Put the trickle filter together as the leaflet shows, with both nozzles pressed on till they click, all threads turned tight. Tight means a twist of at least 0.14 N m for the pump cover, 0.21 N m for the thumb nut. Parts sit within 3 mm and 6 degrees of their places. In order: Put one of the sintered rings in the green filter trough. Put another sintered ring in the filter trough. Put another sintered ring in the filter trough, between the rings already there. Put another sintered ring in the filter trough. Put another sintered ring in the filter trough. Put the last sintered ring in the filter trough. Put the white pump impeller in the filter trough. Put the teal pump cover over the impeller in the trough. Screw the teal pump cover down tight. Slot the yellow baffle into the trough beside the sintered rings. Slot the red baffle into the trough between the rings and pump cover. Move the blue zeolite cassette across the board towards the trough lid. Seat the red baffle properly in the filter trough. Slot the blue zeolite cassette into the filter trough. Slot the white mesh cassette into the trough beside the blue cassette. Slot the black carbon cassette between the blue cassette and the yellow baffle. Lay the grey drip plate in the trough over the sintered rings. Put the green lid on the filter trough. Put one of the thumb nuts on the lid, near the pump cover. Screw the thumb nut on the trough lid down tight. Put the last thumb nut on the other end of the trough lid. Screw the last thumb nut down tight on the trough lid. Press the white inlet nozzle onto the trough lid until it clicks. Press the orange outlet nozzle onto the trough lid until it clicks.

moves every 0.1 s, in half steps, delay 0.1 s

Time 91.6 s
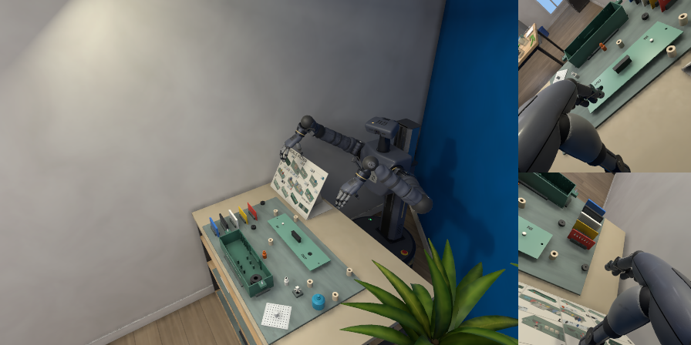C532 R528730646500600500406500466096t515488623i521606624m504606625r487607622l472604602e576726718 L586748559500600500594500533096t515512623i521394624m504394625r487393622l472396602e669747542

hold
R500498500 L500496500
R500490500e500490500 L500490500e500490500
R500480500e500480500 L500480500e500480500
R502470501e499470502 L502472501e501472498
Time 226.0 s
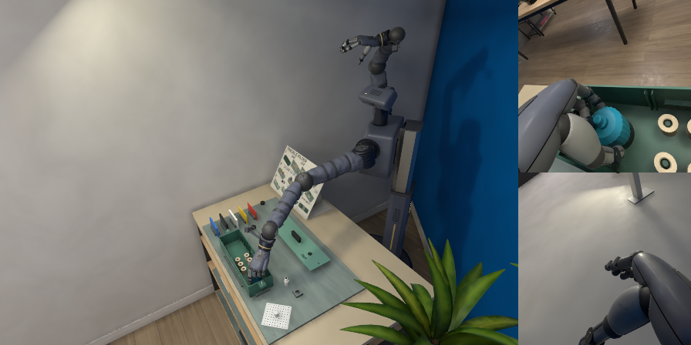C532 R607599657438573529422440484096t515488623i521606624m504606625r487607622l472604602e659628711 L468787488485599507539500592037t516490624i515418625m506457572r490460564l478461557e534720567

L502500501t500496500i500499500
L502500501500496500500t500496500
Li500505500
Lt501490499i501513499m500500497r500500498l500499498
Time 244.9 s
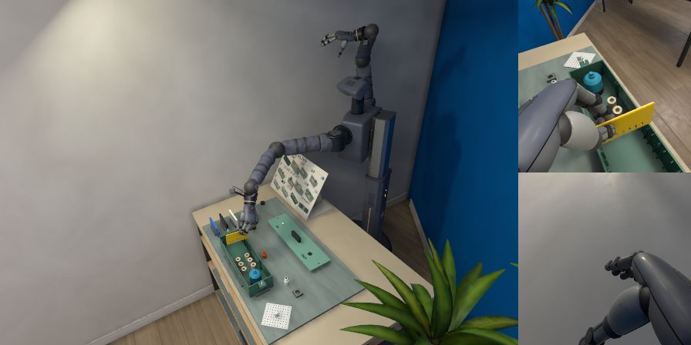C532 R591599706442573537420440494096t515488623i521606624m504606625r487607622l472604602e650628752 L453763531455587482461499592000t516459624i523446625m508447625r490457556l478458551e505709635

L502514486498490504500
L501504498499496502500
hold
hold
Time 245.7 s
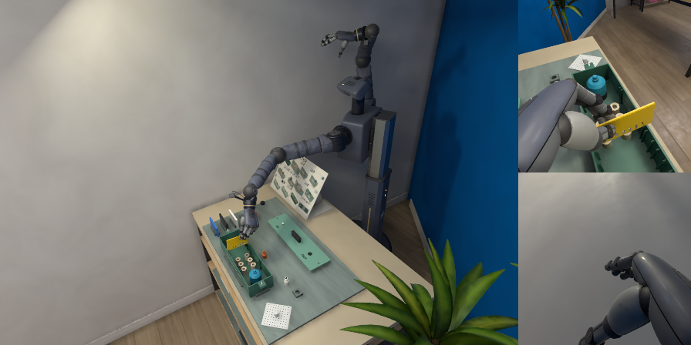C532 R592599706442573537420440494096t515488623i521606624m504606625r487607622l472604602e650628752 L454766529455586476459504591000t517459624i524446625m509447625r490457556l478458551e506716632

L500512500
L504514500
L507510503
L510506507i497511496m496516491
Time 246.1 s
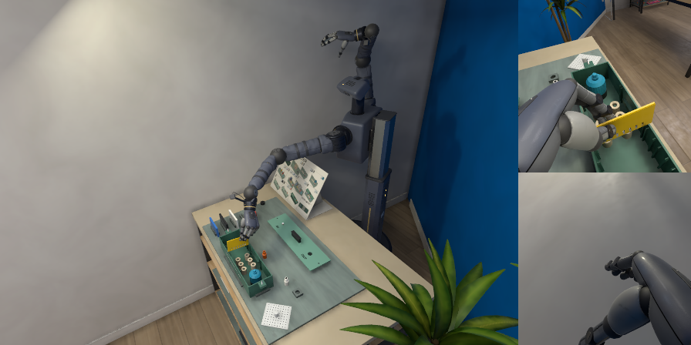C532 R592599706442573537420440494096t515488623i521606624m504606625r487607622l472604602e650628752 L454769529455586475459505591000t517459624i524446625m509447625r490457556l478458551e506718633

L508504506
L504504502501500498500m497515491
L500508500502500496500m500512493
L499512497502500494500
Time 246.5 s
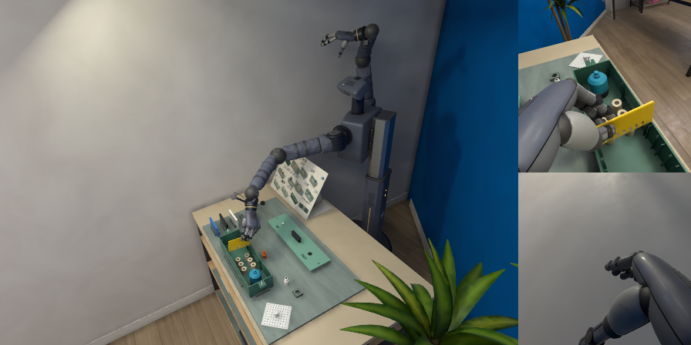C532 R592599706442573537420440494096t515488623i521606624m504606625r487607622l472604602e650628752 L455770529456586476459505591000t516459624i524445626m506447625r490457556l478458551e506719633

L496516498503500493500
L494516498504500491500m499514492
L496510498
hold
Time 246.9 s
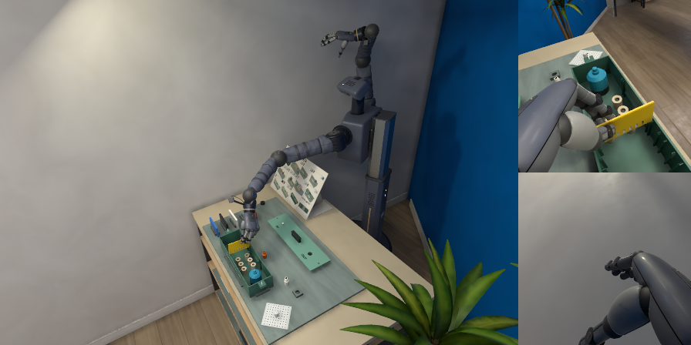C532 R591599706442573537420440494096t515488623i521606624m504606625r487607622l472604602e650628752 L454773529461589477459505591000t516459624i524445626m507446625r490457556l478458551e507721630

hold
hold
hold
L500512500502500496500
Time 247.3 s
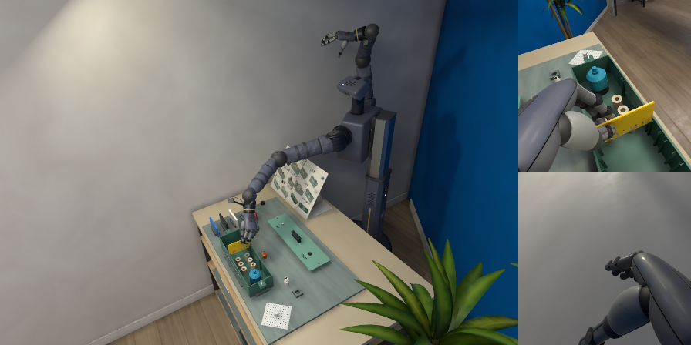C532 R592599706442573537420440494096t515488623i521606624m504606625r487607622l472604602e650628752 L454773529461589477459505591000t516459624i524445626m507446625r490457556l478458551e507721630

L498524499
L498536499
L498540499503500499500
L498542499e509518484
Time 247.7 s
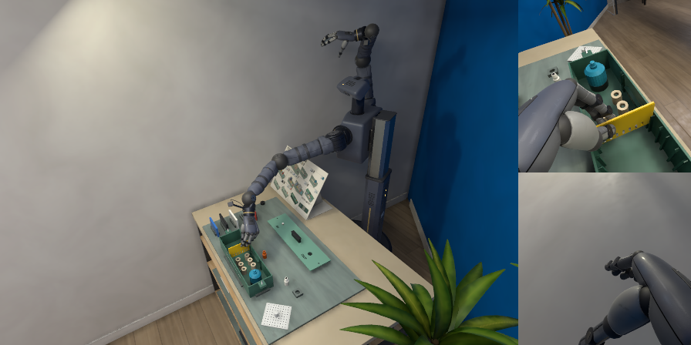C532 R592599706442573537420440494096t515488623i521606624m504606625r487607622l472604602e650628752 L454779529462590478459505591000t516459624i524445626m507446625r490457556l478458551e508725628

L500538500e507516488
L499524502
L499508502t502474488i497512495
hold
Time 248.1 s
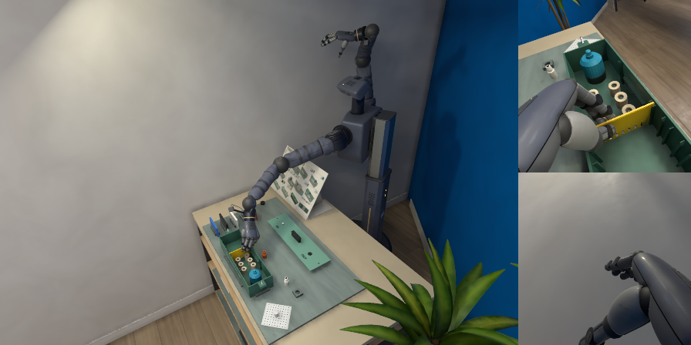C532 R592599706442573537420440494096t515488623i521606624m504606625r487607622l472604602e650628752 L454786528463590479459504591000t516459624i524445626m507446625r490457556l478458551e509728625

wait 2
Lt502480491i498509496m498511494
Lt500493498i499503499m499504498
Lt500501500i500499500m501499500
Lt500502500i500498500m501498500
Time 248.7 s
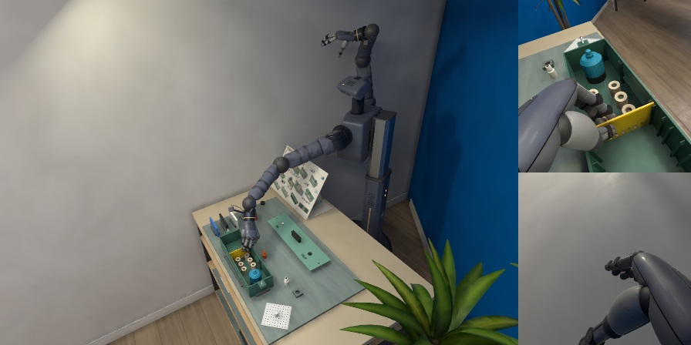C532 R592599706442573537420440494096t515488623i521606624m504606625r487607622l472604602e650628752 L454786529463590479459504591000t516460624i525445626m506446625r490457556l478458551e509728625

Lt500503500i500497500m501497500
Lt500504500i500496500m500496500
Lt500505500i499496500m500495500r500502503l500501501
Lt499504500m499497500r500501503l501502506
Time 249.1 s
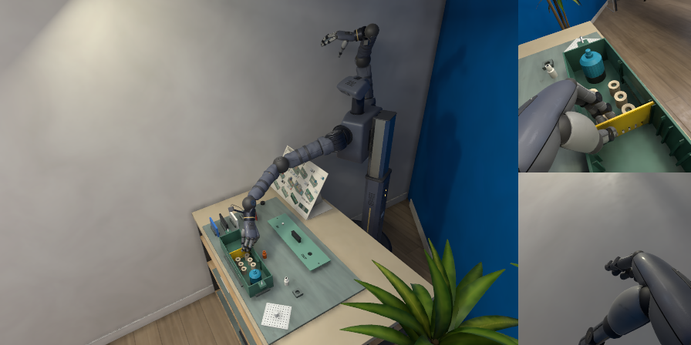C532 R592599706442573537420440494096t515488623i521606624m504606625r487607622l472604602e650628752 L453786529462590479459504591008t516464624i525440626m507441626r490457556l478458551e509728625

Li499499500r500502506l500501504
Lr500501504l500501502
Ll500500502
Lr500500502
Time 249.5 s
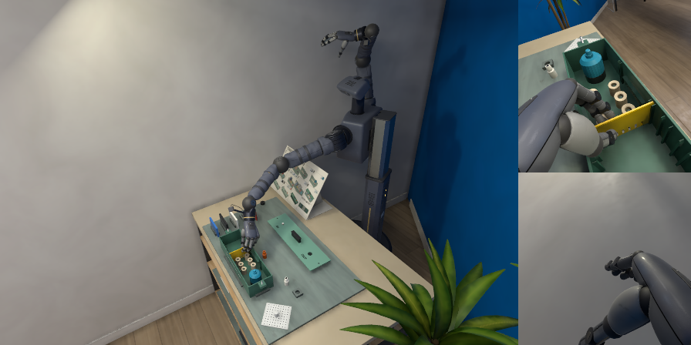C532 R592599706442573537420440494096t515488623i521606624m504606625r487607622l472604602e650628752 L453786529462590479459504591013t515467624i524439626m506439626r490459562l478460556e509728625

L500498500r500500502l500500503
Lr500500502
Lr500500502l501500501
L500486500r500500502l501500501
L502470501
L502454505497498501500
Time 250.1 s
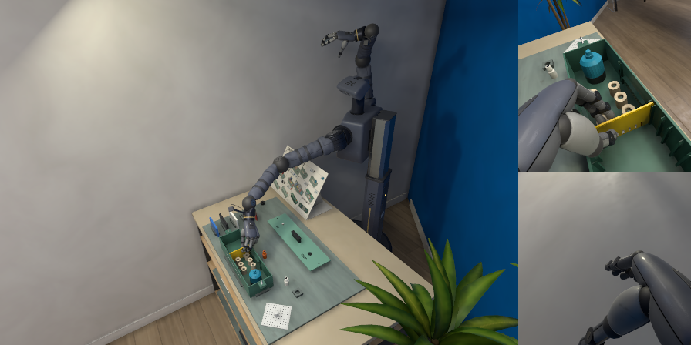C532 R592599706442573537420440494096t515488623i521606624m504606625r487607622l472604602e650628752 L453784529462590479459504591013t515467624i524439626m506439626r490459565l479460559e509726626

L504444517499498502500t500502500i500499500m500498500
L506448546510506498500e483438549
L510458576524514491500m500499500
L513478595534528486500
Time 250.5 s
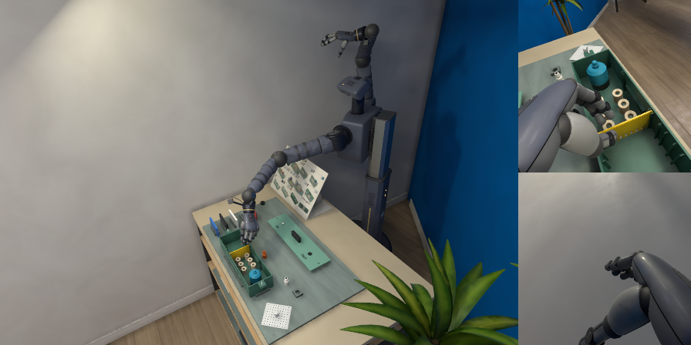C532 R592599706442573537420440494096t515488623i521606624m504606625r487607622l472604602e650628752 L454774533462591481460502592015t515468624i524438626m506438626r490459566l479460559e506719632

L515496600539540484500
L517510601540552487500e502400510
L515514600540564493500e511392490
L515516600534574502500e519394471
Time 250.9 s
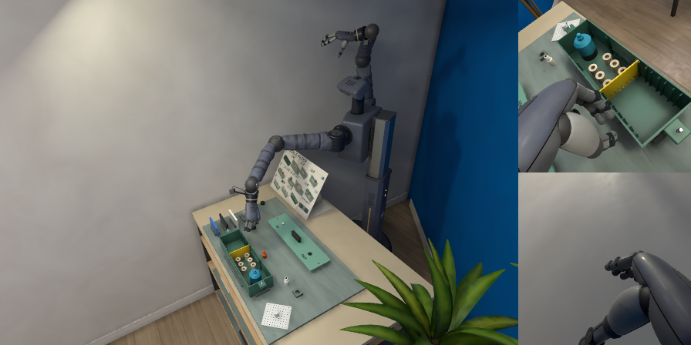C532 R592599706442573537420440494096t515488623i521606624m504606625r487607622l472604602e650628752 L458773556471594516485479597016t515469624i524438626m506438626r490459566l479460559e505699640

L516516599528580510500
L514516593518578519500
L512514584509572526500
L511512579502566529500e525454452
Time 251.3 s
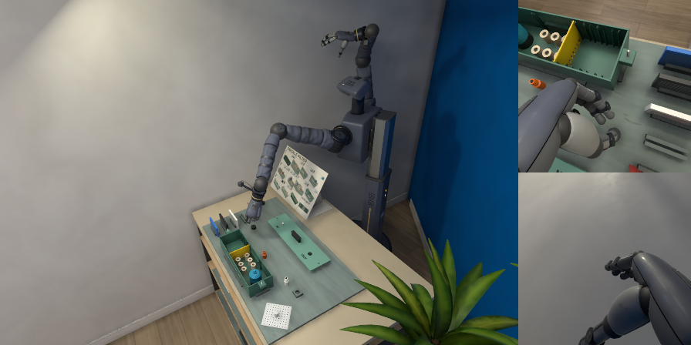C532 R592599706442573537420440494096t515488623i521606624m504606625r487607622l472604602e650628752 L461776578483586547539461584016t515469624i524438626m506438626r490459566l479460559e510679632

L513510575494558534500e509482489
L513510571486552537500e490510533
L512508564481544538500e478534560
L508506556479534534500e481534559
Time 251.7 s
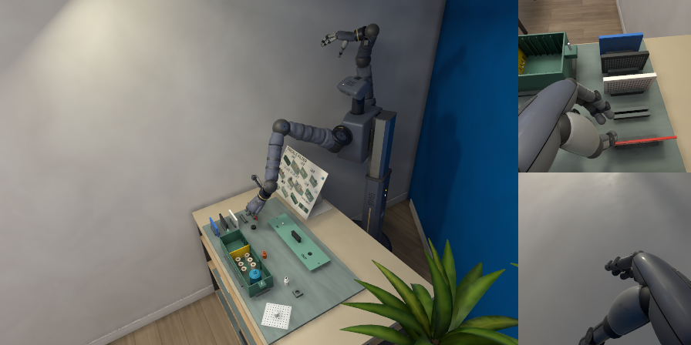C532 R592599706442573537420440494096t515488623i521606624m504606625r487607622l472604602e650628752 L464778594484584551577478559016t515469624i524438626m506438626r490459566l479460559e512674629

L507504540483522525500
L504502517490510513500
hold
L501500498
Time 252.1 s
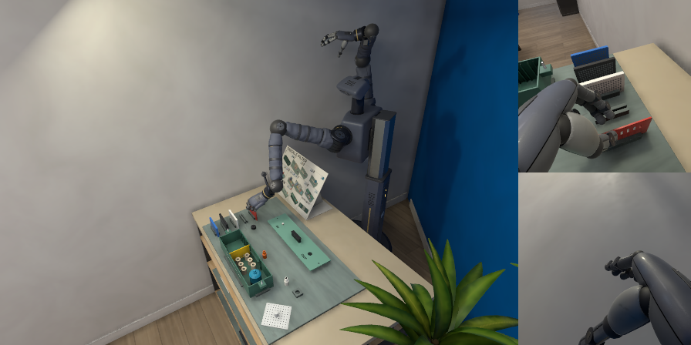C532 R592599706442573537420440494096t515488623i521606624m504606625r487607622l472604602e650628752 L465779603477587544589500546016t515469624i524438626m506438626r490459566l479460559e510679638

hold
L499506502
L499516502
L499524502501500498500
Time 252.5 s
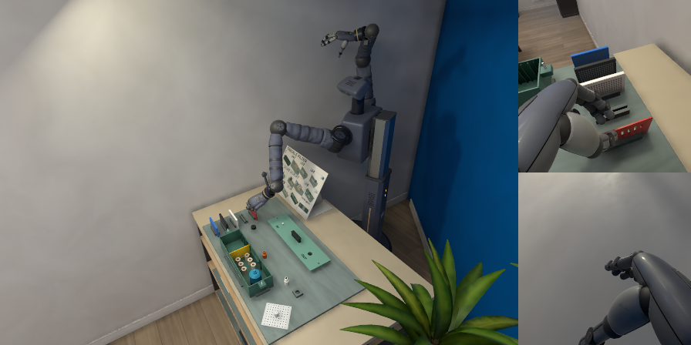C532 R592599706442573537420440494096t515488623i521606624m504606625r487607622l472604602e650628752 L465780603477587544589500546016t515469624i524438626m506438626r490459566l479460559e509680638

L499526502
L500526500
L500522500
L500516500
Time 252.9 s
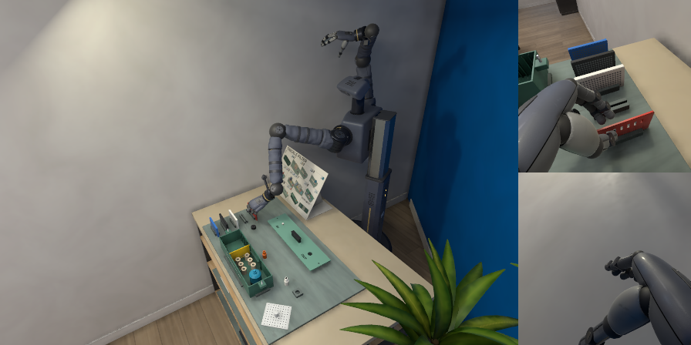C532 R592599706442573537420440494096t515488623i521606624m504606625r487607622l472604602e650628752 L465785603478587545589499546016t515469624i524438626m506438626r490459566l479460559e508683637

L500508500
hold
hold
Lt500495500i500506500m500505500
hold
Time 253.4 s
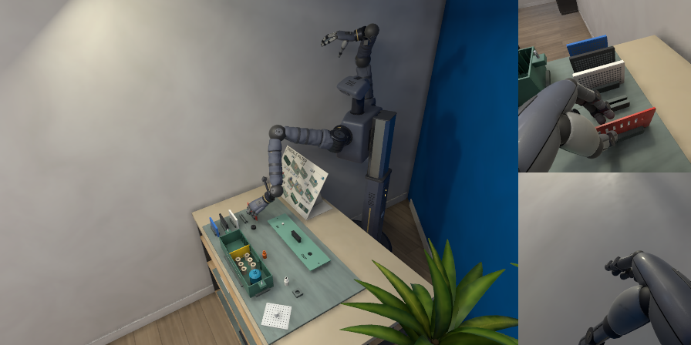C532 R592599706442573537420440494096t515488623i521606624m504606625r487607622l472604602e650628752 L465787603478587545589499546016t515469624i524438626m506438626r490459566l479460559e508685637

Lt500495500i500507499m500506499
Lt500496500i500507499m500506499
Lt500496500i500506500m500505500
Li500503500m500504500
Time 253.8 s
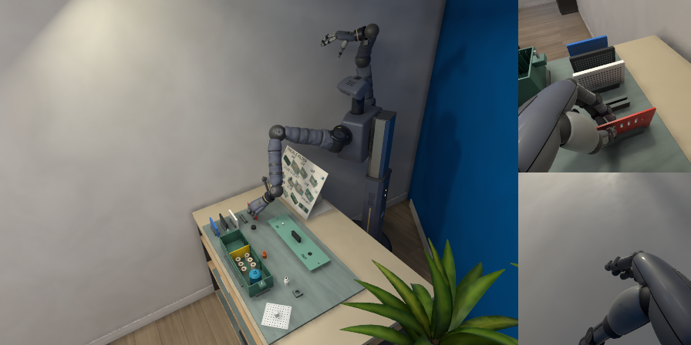C532 R592599706442573537420440494096t515488623i521606624m504606625r487607622l472604602e650628752 L465787603478587545589499546003t515463624i524446625m506445625r490459566l479460559e508685637

Lt500495498i499502499m500501499
Lt502484494i498507497m499505497r500500498l500500498
Lt503475489i497512495m499510494r500500497
Lt503473487i496514493m499512493l501500497
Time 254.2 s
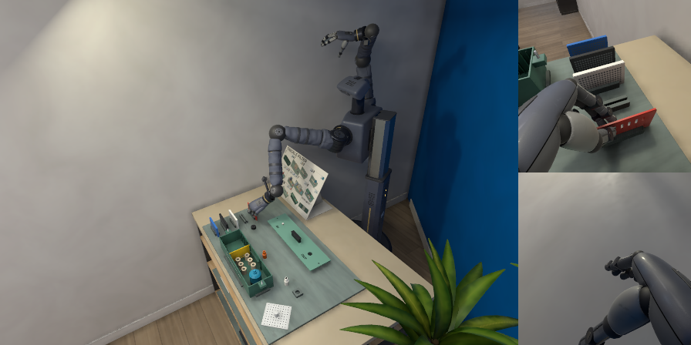C532 R592599706442573537420440494096t515488623i521606624m504606625r487607622l472604602e650628752 L465787603478587545589499546000t515461624i524447626m506446625r490459565l479460558e508685637

L502494501t503473488i496515493m499513493r500500497
L502480501r500500497l501499498
L499470502l500500498
L499466502i495514494m501511494r500500497l500500498e508472506
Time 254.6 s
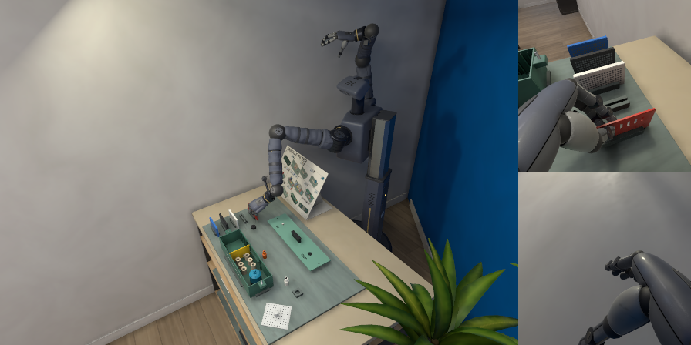C532 R591599706442573537420440494096t515488623i521606624m504606625r487607622l472604602e650628752 L465786603477587545589499546000t515461624i525448625m504448624r490459561l479460556e508684637

L500474500e507478499
L501486498r500499497l500499498
hold
Lt504474488i499516492l500499498
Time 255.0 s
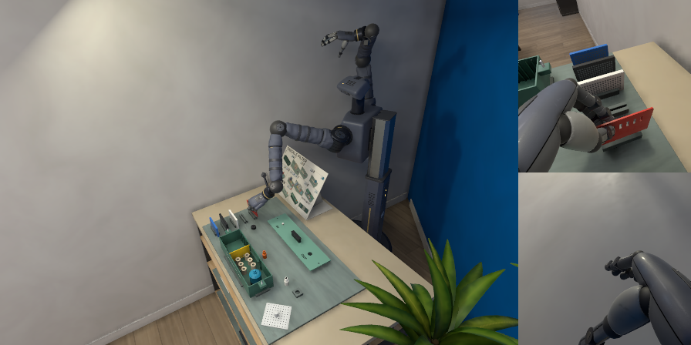C532 R592599706442573537420440494096t515488623i521606624m504606625r487607622l472604602e650628752 L465780603478587545589499546000t514460624i521447626m503448624r490459559l479460553e509679638

Lr499499498l500499498
hold
L500498500i494512494m502513493r500499499
L502480496501498503500
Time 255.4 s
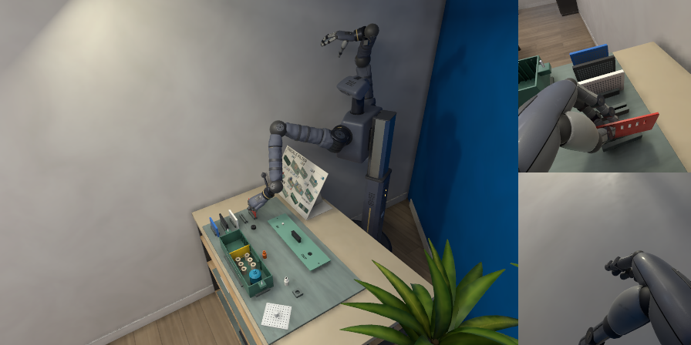C532 R592599706442573537420440494096t515488623i521606624m504606625r487607622l472604602e650628752 L465780603478587545589499546000t514461624i527450624m503447625r490458556l478458551e510679638

L502458490503494503500
L503446464510488498500m497512494r500499500
L502446435518480495500
L502458409524474489500
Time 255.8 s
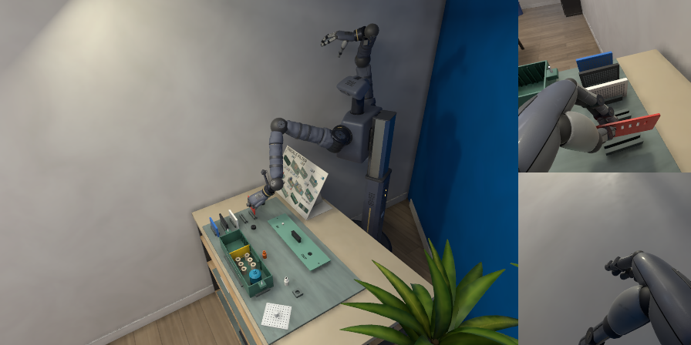C532 R591599706442573537420440494096t515488623i521606624m504606625r487607622l472604602e650628752 L465773600475585546587498550000t515461624i526450624m509447625r490457556l478458551e511675638

L502474400525470483500
L501486413520474480500e508504447
L500492435514478482500t505473488m496512493
L502494446509480484500
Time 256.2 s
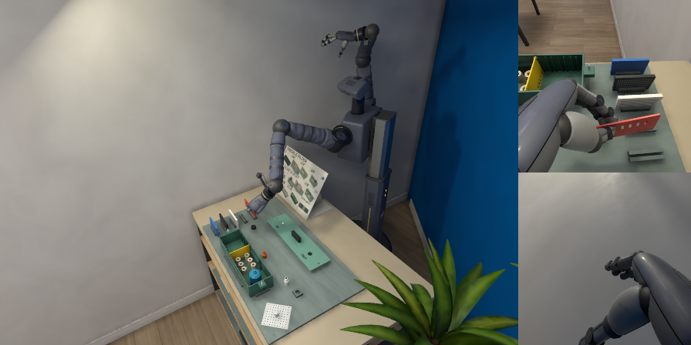C532 R592599706442573537420440494096t515488623i521606624m504606625r487607622l472604602e650628752 L465767581474580555574480564000t515461624i526450624m509447625r490457556l478458551e513673625

L503494449505480485500
L502496451503480484500
L501496448502478486500
L501496448502476486500
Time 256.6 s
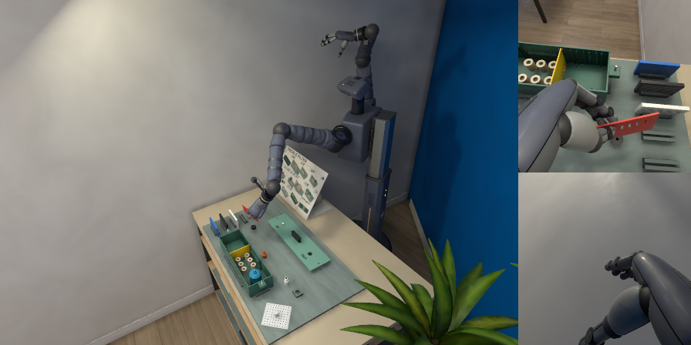C532 R592599706442573537420440494096t515488623i521606624m504606625r487607622l472604602e650628752 L465765570476580555561468573000t515461624i526449625m507447625r490457556l478458551e513676622

L501494448500474485500t506473487i494513494m498513492
L500494450497474486500
L502494451495472487500
L502496451494472489500
